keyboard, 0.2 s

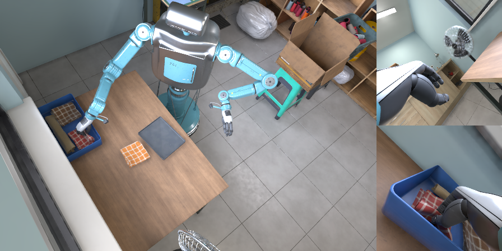R -417 1474 716, -7 100 -5, -78 -9 -61, 0, tips 13 35 125, 17 50 125, 3 50 126. L 423 1391 741, 12 77 -63, -14 64 75, 28, tips 15 -25 125, 21 -68 125, 4 -68 125. Base. Camera 1505, 12 87 48, 99 -13 0

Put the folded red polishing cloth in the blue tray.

R> f1 x1 thumb 0 -5 3 index 0 4 2 middle 0 3 1
